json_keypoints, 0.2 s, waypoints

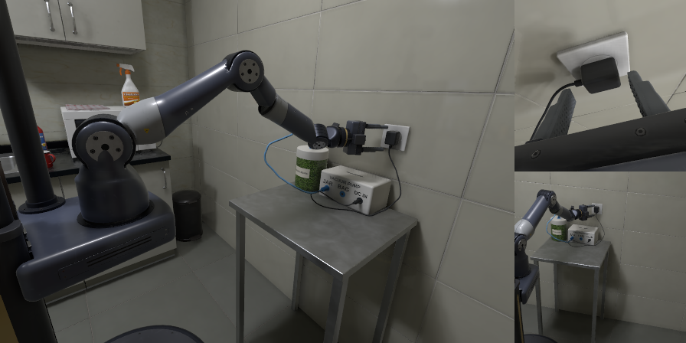R 792 -365 258, 71 -70 0, 1 1 100, 65. Base. Camera -113 -610 402, 71 63 -31, 67 -74 3
{"arm": {"points": [706.6, -280.9, 258.9, 791.6, -365.4, 216.1, 792.6, -364.8, 300.9]}, "base": [0.0, 0.0, 0.000]}

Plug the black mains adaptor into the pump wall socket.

{"arm": {"points": [669.1, -257.3, 261.7, 755.5, -340.2, 216.1, 756.6, -339.8, 305.9]}, "base": [0.8, -0.3, 0.001]}
